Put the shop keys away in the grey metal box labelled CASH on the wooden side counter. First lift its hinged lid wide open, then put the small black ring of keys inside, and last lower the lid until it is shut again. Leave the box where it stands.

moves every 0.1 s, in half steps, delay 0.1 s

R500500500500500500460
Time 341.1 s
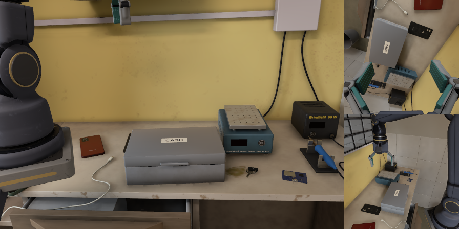C521 R467510448500600500464500593096e443442379

R504508494503500501460
R512520485508500506460
R522538472518500509500
R530554458525500513500
R538564449528500516500
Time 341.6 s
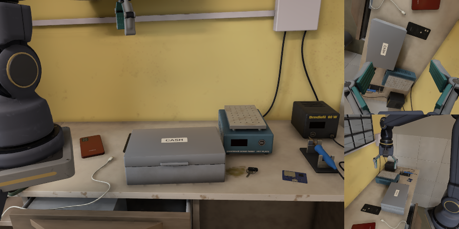C521 R471517444495599510464489593093e443441375

R541568446531500517460
R541570444531502517460
R540570443531500517460
R541570444531498517460
R543570446533500517462
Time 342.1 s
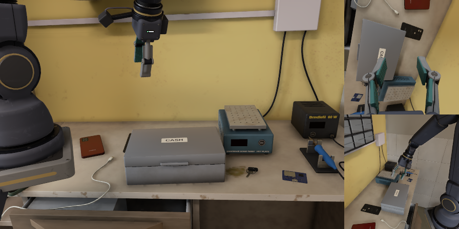C521 R482536428478590538470457585056e446441369

R543570444533500517500
R541570444533500517500
R541572446533500517500
R541572446530498515500
R541572446530498515500
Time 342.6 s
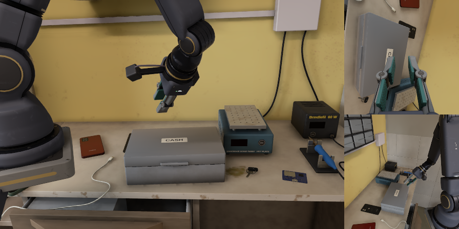C521 R494556413465568564481428566020e473450376

R540576449533500517500
R535580453531500517500
R532584458528500516500e598630459
R524588471526500515500e576632462
R515590482523500513500e558628464
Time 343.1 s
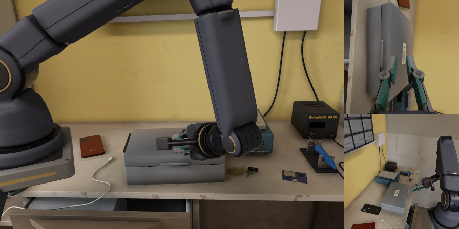C521 R504578400456540580494409541018e506481367

R507576496516502510500e534604476
R498552507508502504500e516564492
R496528508503500501500
R499510503500500500500
R498502501
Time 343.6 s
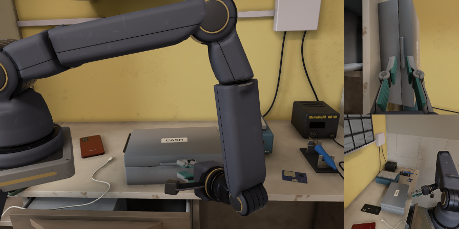C521 R505593400454527584500405530018e516505362

hold
hold
R499500503504500501500
R496504506509500501500
R492508509517500501500
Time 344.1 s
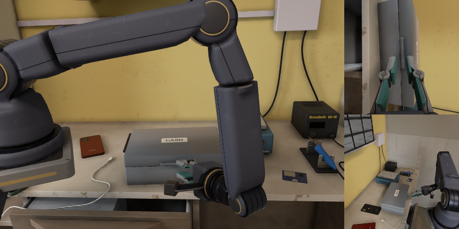C521 R504594400454525585500404528018e516506362

R489510510527500499500
R484512514529500499500
R485512518529502499500
R490508520523502501500
R493504523513500500482
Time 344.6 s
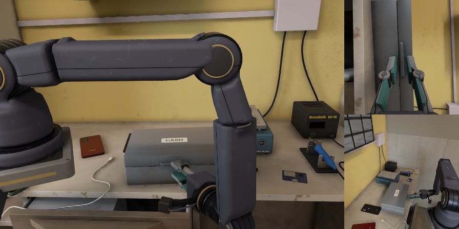C521 R501596404454503589500400504018e517519357

R497504522506500500500
R499502517
R501500508
hold
hold
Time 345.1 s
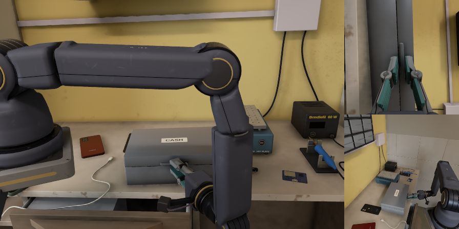C521 R500597408454499589500400499009e517523358

hold
hold
hold
R501490502492500501500
R499476503485500499500
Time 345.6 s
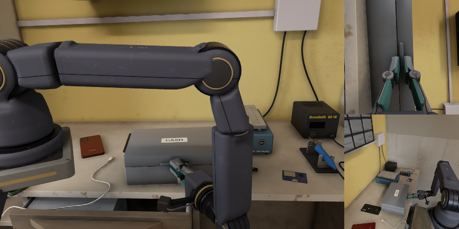C521 R500597408454500589500400500008e517523358

R500456506477500499500e495414529
R499444509468498500500
R499438515466498501500
R500436519466498501500
R500436525465498501500
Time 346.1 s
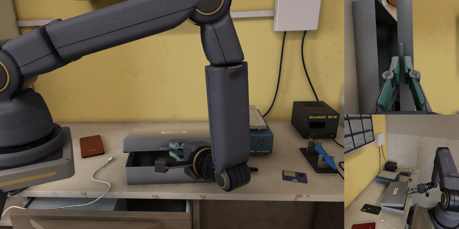C521 R500583411455526585500404529008e514499365

R499438530465500501500
R499442534466500501500
R500444538466500501500
R499446542466500501500
R500450544466500499500
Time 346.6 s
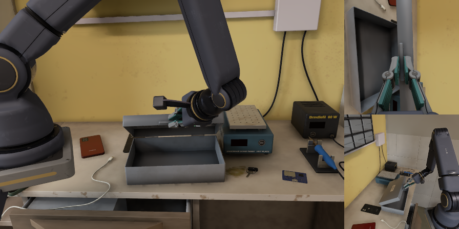C521 R500567419454554571500421561008e497471378

R499454549466500499500
R500458551466500501500
R499462555465500501500
R500466557465500501500
R499470559466500499500
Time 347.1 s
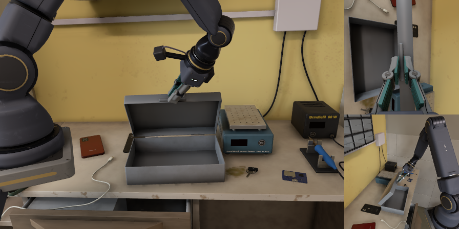C521 R500555433454576546500448585008e479458389

R499474561466500499516e470510550
R499480561468500500500e480520555
R499486555471500501500
R499492542479500501500
R499496528487500500500
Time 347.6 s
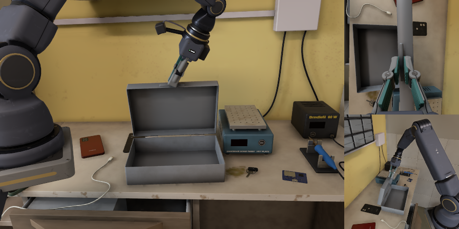C521 R500549449455587519499479598008e471462402

R499498515494500500500
R500500506500500500500
R501500510506500500500
R501500521513500500500
R502504537519500500500
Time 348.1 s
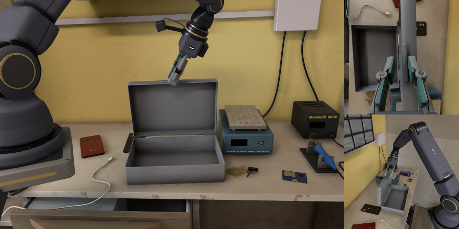C521 R500549453455587517499480598024e471464406

R501506546523500501500
R500508544522500501500
R500510538519500500500
R499510530515502499500
R501508523511502501500
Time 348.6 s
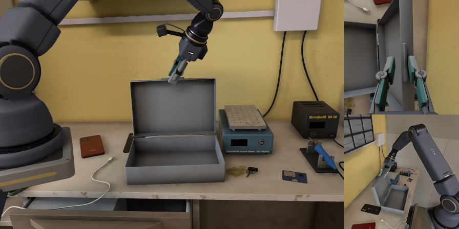C521 R500551465454582534499462592024e474467406

R500508519511500501500
R499508517510500499500
R501508515508500499500
R500506513
R501502508502500499500
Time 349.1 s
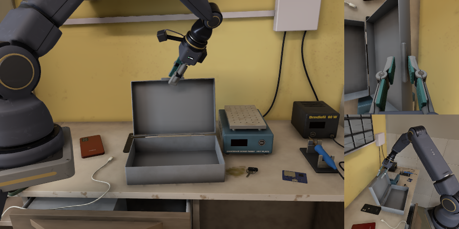C521 R500553470454579541500454589024e476468407

R499500503502500499500
hold
R500500500
R502498499
R508486493
R518472484
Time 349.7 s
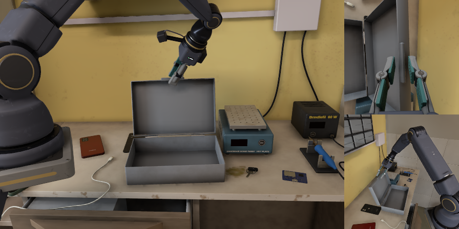C521 R500553470455579542500453588024e476469407

R532458470
R546454460497498497522
R557482450493494492500
R566516444491492486500
R568542444487492481500e521522506
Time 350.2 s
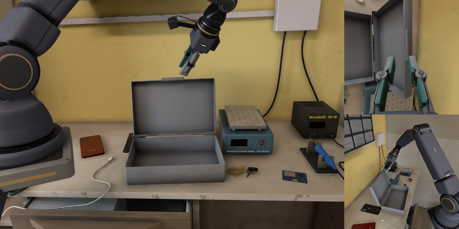C521 R510544461456581539496455589024e478466402

R568558444485490480500e521528512
R566562444485490480500e525530511
R566562444487492479500e523530507
R565564447487490479500
R565564447485490480500
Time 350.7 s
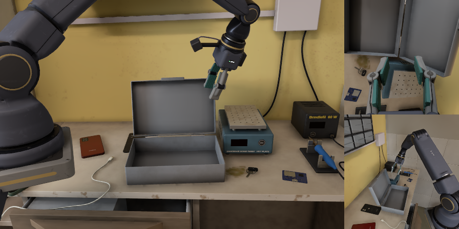C521 R529559445470592525481469593046e485474404

R563566448485490480500
R561570450486490477500
R555576456486492477500
R548582461487492479500
R538584468487492481500
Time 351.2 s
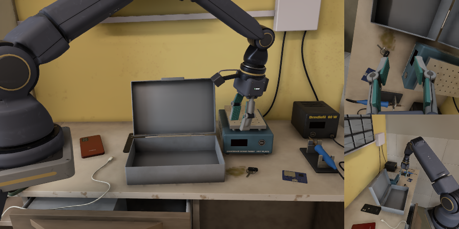C521 R546578432487599510468487594046e492485406

R526582477488492483500
R515566489492494488500
R505544496495496491500
R502520499
hold
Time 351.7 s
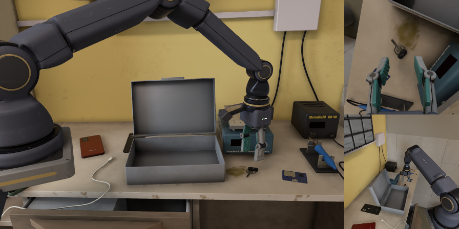C521 R553598426499600500461500592046e495497409

hold
R499500503
hold
hold
R500510500
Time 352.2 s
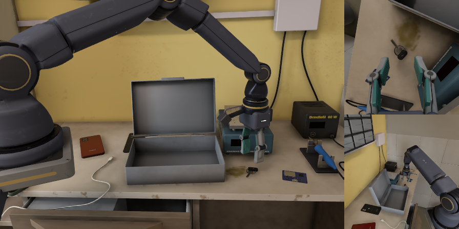C521 R553598426500600500461500592046e495497409

R499524498
R499536498
R500542500
R500536500
R499526498500500500480
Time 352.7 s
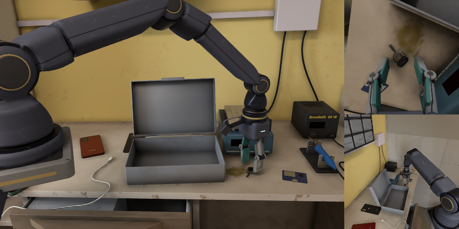C521 R552607426500600500461500592046e497502410

R500516500
R500508500
hold
hold
hold
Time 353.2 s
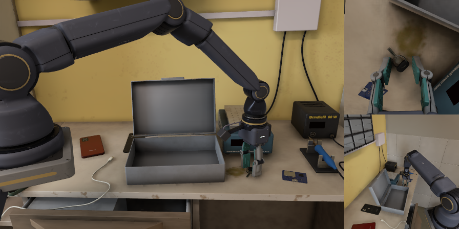C521 R553609426500600500461500592034e497505410

hold
hold
hold
R500486500500502500500
R500464500e489474504
R496434501500502500500e480452504
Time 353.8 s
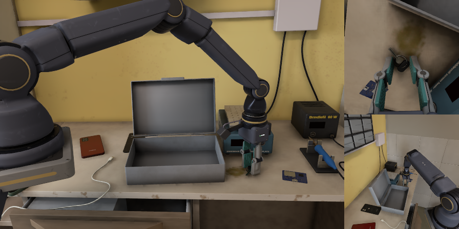C521 R552607426500600500462500592029e497504409

R486418502500504500500e473436502
R464420506500510500500e460426507
R436436511499516503500
R415460516498520501500
R404484517500522500500
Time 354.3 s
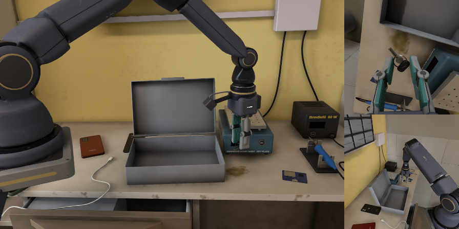C521 R542588428500600500470500596029e488486411

R399496519501522502500
R399500519499522503500
R403508517498520501500
R409520518500520500500
R430542512501516502500
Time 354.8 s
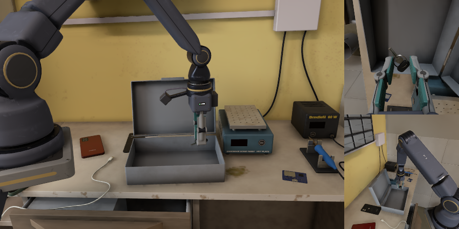C521 R515588433501600500491500600029e470474416

R454562509501512502500
R478570503501508502500
R494564502500504500500e519546519
R499548503e515536514
R500534500500500500513e511524509
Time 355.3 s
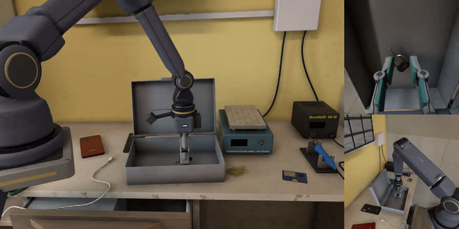C521 R506604434500600500500500600029e470482422

R500518500
R500508500
hold
hold
hold
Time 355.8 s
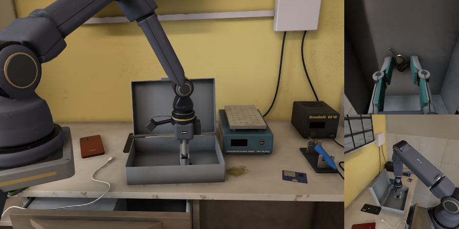C521 R506608434500600500499500600035e471486423

hold
hold
hold
R500484500
R500464500
R501440502503500501500
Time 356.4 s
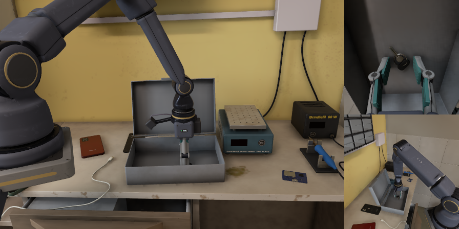C521 R506606434500600500500500600042e471485423

R499422504503498503481
R498410513507498508500
R497408522513498513500
R497410530518496517500
R495416537522494522500
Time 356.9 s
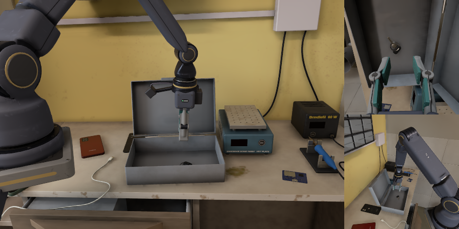C521 R505583438493599508498492600039e466470415

R494418540525494525500e515472461
R492420540525494525500
R494422540525494525500
R495424542525494525500
R496426546525494523500
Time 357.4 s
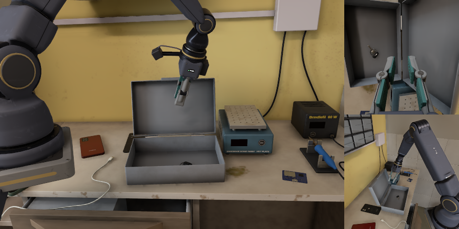C521 R504558450468589531497467594023e471462403

R495432550524494522500
R494454559519494519500
R496478565513496513500
R499494555
R498504539
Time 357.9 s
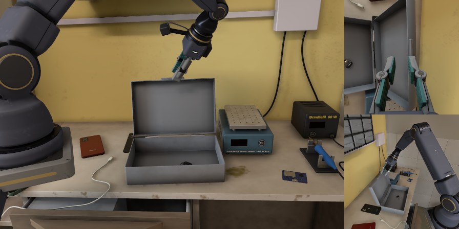C521 R503548464455579541499454589023e475465403

R499506522
hold
R500500500501500502500
hold
hold
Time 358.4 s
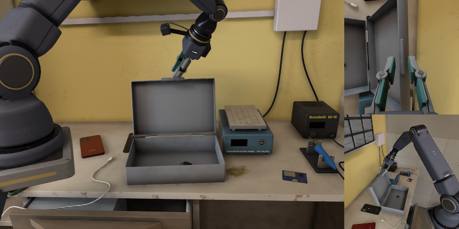C521 R503548468454579541499453588023e476467405

R497510505
R490520509500502500500
R489524510
R489520506
R493506492496500499500
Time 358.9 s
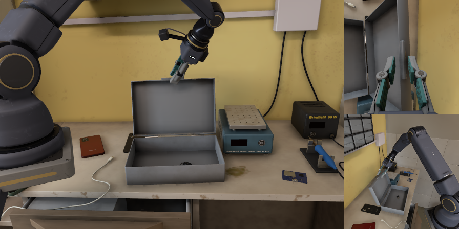C521 R501552469454579542500453588023e476469407

R498494475489500499500
R501486458481500500500
R499484446473500501500
R500488441470500499500e480488502
R501494445472500499476
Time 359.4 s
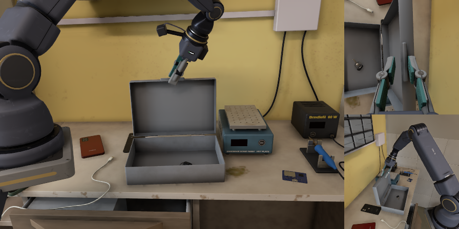C521 R500550459455584528500468595024e473466406

R501500458479500501500
R501502470485500501500
R499504485492500501500
hold
R500504500
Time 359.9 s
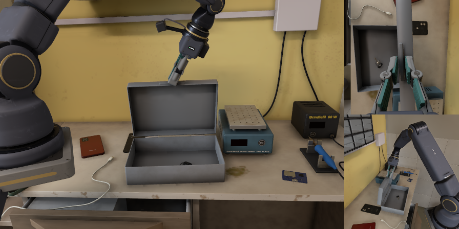C521 R500549451455588516500482598011e471464406

hold
hold
hold
R501506489504500501500
R499506477513500500500
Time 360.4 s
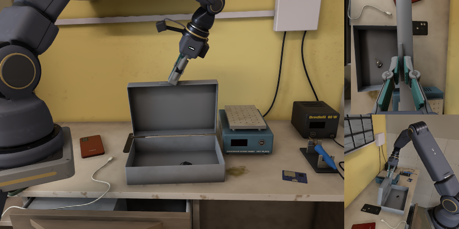C521 R500549451455588517500482598008e471464406

R501510464521500499500
R499514454525500500500
R499520448530500501500
R499524446532500500500
R499528446532500500500
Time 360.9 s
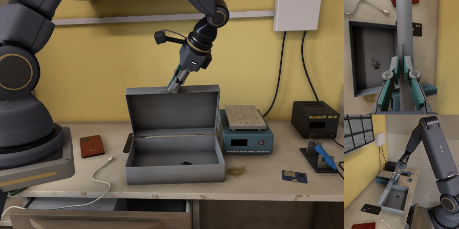C521 R500552439455581538500457590008e473458396

R499532448532500500500
R498536450534500501500
R499538452534500501500e553528474
R498542456532500500500
R499544458532498500500
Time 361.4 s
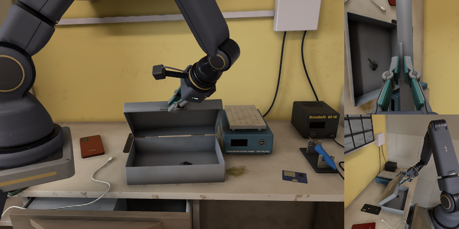C521 R500562424455563564500429570008e485461385

R498546463532498502500
R499548465532498502500
R498552469532498502500
R499554471532500500500
R498554475534500499500
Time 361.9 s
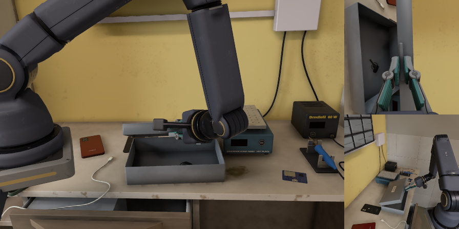C521 R500575414455538581500410543008e504479374

R499556479534498501500
R499556484532498500500
R498552488530500501500
R497544492523500501500e515582480
R498534494517500501500e508562491
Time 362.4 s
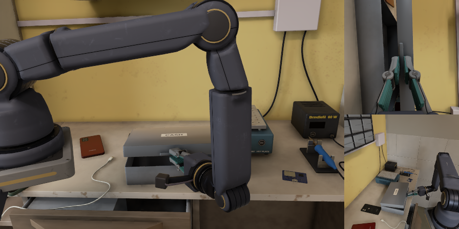C521 R500590409455511589500401512008e516508362

R499524498513500500500
R499516498508500499500
R500510500
R500506500502498499500
R500506500502498499500
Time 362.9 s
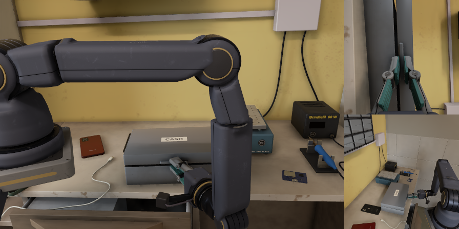C521 R500596408455502589500400502008e517520359

R500504500502500499500
R500504500
R500504500502500499514
hold
hold
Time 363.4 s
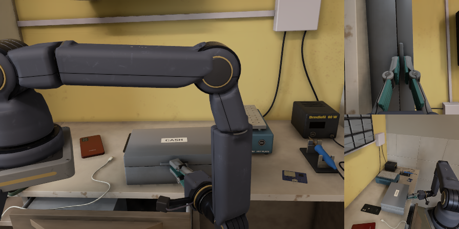C521 R500597408455499589500400499008e517523359

hold
R500502500
hold
hold
hold
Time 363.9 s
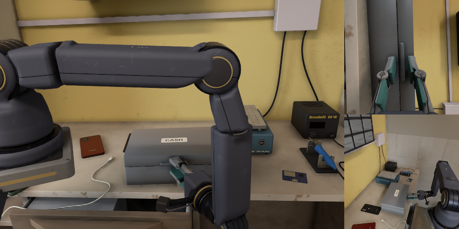C521 R500597408455500589500400500022e517523359

hold
R507498483
R517494467498500501528
R521474461485500501500
R519450462475500500540
R513436470468500500540
R510428480465498501540e477380531
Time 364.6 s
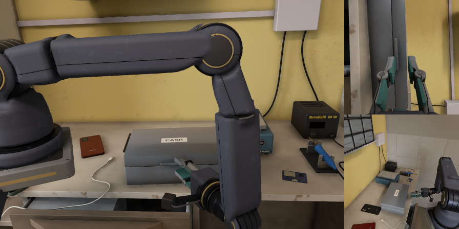C521 R504591400455509589500400510022e517513356

R508426485465498501540e468384538
R506432487468500500540
R504448492477500501540
R503466495485498501540
R501484497494498500539
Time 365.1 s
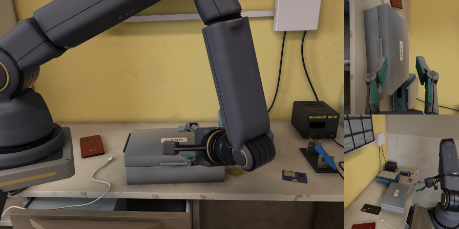C521 R506573396455535582500408540057e508483364

R500496500
hold
hold
hold
hold
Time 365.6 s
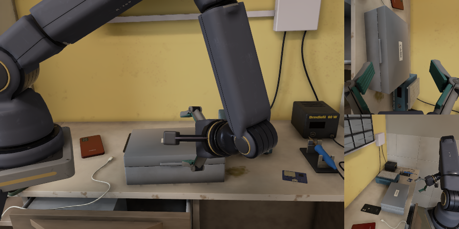C521 R506571396455538581500409542096e506481365

hold
hold
hold
hold
hold
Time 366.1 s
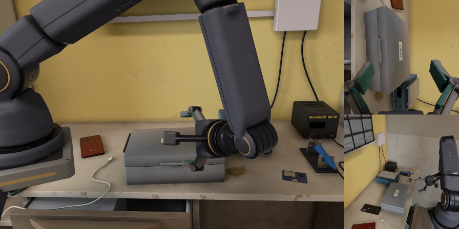C521 R506571396455538581500409542096e506481365

hold
hold
